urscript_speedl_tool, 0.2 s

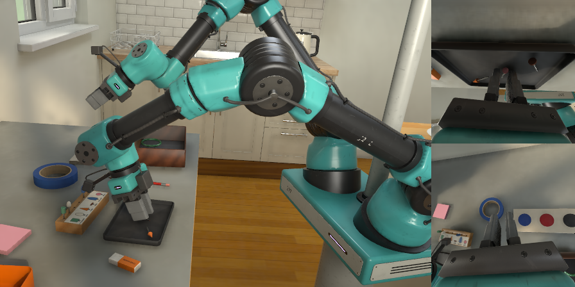R -312 302 1028, -76 64 -10, -13 0 99, 13. L -135 486 771, 37 92 -11, 29 0 96, 15. Camera 509, 3 37 93, 100 -7 0

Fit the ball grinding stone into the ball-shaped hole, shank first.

speedl(in_tool([0.000, 0.000, 0.000, 0.00, 0.00, 0.00]), a=5) # right
rq_move(219) # right
speedl(in_tool([0.001, 0.000, 0.002, 0.00, 0.00, 0.00]), a=5) # left
rq_move(208) # left
